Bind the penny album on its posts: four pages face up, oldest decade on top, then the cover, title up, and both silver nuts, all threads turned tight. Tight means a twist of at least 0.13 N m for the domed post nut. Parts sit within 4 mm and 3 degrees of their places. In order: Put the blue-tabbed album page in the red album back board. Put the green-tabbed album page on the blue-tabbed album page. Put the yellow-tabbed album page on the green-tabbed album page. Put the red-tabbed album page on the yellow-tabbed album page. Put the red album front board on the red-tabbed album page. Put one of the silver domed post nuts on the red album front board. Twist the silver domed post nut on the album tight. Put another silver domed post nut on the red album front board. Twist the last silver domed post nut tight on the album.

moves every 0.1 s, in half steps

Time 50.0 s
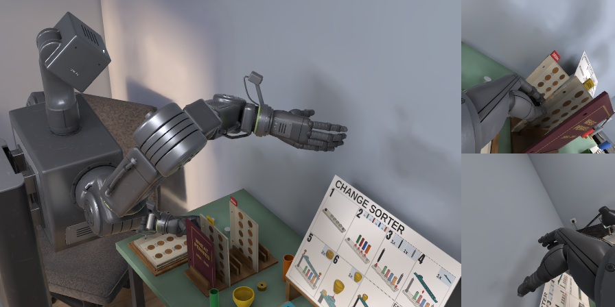C533 R542695579580527553556495417080t513490603i518589604m503590605r489590602l476588586e469660511 L472835656557507418418500443001t513469605i520455606m506455605r491466555l482467550e372795650

L497494500t502480491i498508495m499509494
L494490506t502482492l501500498
L489480514i498509497r500500498l501500498
L483472523t502483493m499509496r500500498
L470464538r500500498l500500498
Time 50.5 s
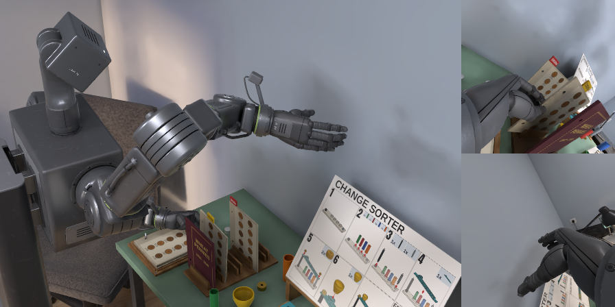C533 R542695579580527553556495417080t513490603i518589604m503590605r489590602l476588586e469660511 L470831659557507418418500443000t512467604i520456605m505455605r492466551l483467546e369795651

L460462554
L449464573i498509496r500500498l500500498
L440468585
L436472589e467474547
L437474587499500501500r500499498l500499499e469472548
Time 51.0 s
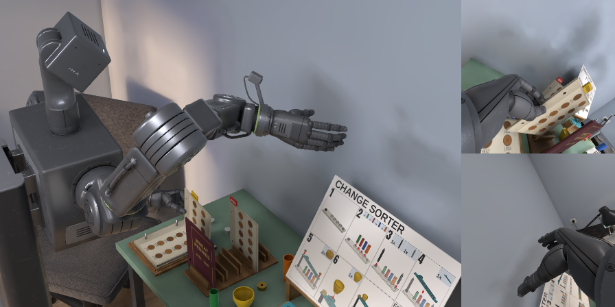C533 R541695579580527553556495417080t513490603i518589604m503590605r489590602l476588586e470660511 L458824676557507418418499443000t512467604i520456605m505456605r492467549l482467544e361790659

L442480575493500507500
L452484559489500514500
L463492537483500523500
L473496518480500528500
L479500507476498532500
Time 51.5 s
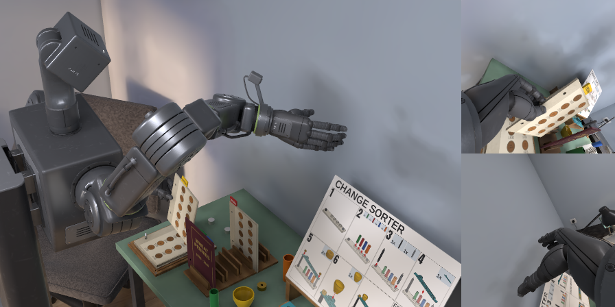C533 R541695579580527553556495417080t513490603i518589604m503590605r489590602l476588586e469660511 L449822686556507417419481444000t512467604i520456605m505456605r492466548l482466544e354784668

L480502503476498535500
L482504501476498535500
L480504500476500535500
L482504501474500537500e481452549
L482504501474500537500e487450552
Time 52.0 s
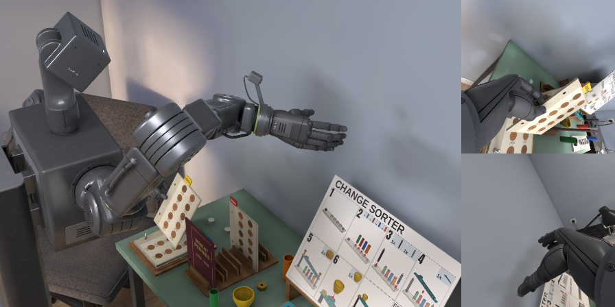C533 R541695579580527553556495417080t513490603i518589604m503590605r489590602l476588586e470660511 L445823687555506417430449450000t512467604i520456605m505456605r492466548l482466544e348775677

L482508501474498537500
L484514501476498535500
L487520499476498535500
L492526497476500535500
L492532497476500538500
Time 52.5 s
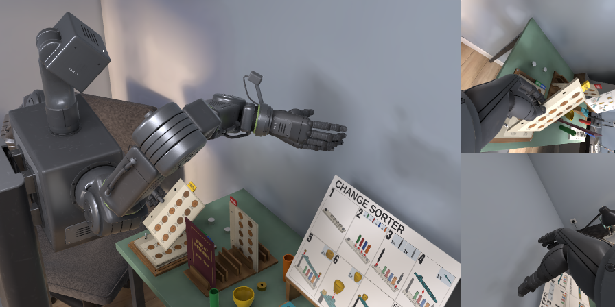C533 R541695579580527553556495417080t513490603i518589604m503590605r489590602l476588586e469660511 L442827687554505416448424462000t512468604i520456605m505456605r492466548l482466544e349767686

L493534499476500538500
L493534499477498537500
L492534497476498535500
L492534497476498535500
L493534496476500538500
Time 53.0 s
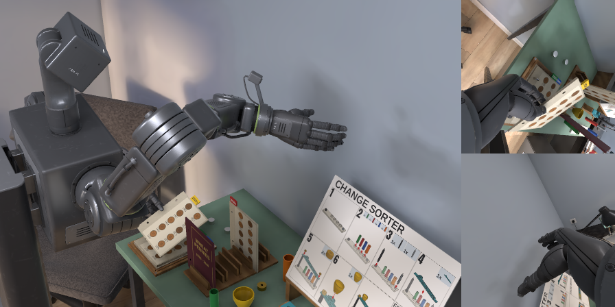C533 R541695579580527553556495417080t513490603i518589604m503590605r489590602l476588586e469660511 L441835687554504416473406478000t512468604i520456605m505456605r492466548l482466544e355766691

L494534497476500538500
L494532497477500537500
L494530497479500532500
L496526496481500527500
L496518496486500520500
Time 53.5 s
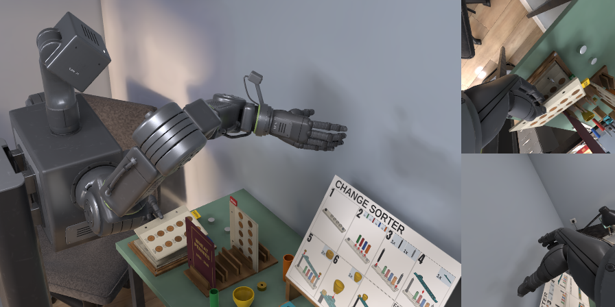C533 R541695580580527553556495417080t513490603i518589604m503590605r489590602l476588586e469660511 L440842687554503416497400495000t512468604i520456605m505456605r492466548l482466544e364769693

L497510497491500514500
L497506497
hold
hold
hold
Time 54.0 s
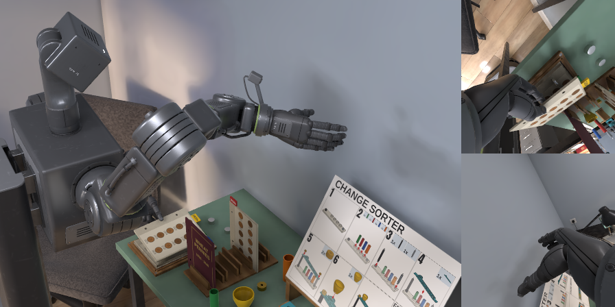C533 R541695579580527553556495417080t513490603i518589604m503590605r489590602l476588586e469660511 L440844686553503416502400497000t512468604i520456605m505456605r492466548l482466544e366770693

hold
hold
hold
L500498497
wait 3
L499498499499498501500t502481492i498507497r500499499l500499499
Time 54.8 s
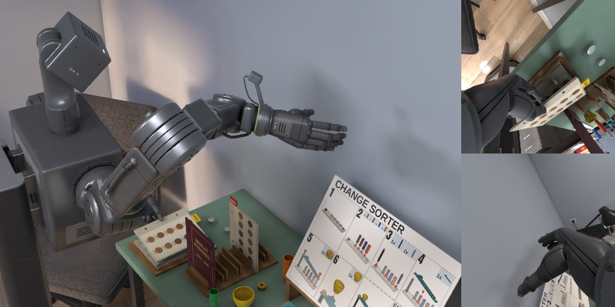C533 R541695579580527553556495417080t513490603i518589604m503590605r489590602l476588586e469660511 L440844686553503416502400497000t512468604i520456605m505456605r492466548l482466544e366770693

L499500499
L499504499
L497508497500500503500
L496510499503500506500
L497508500510500510500
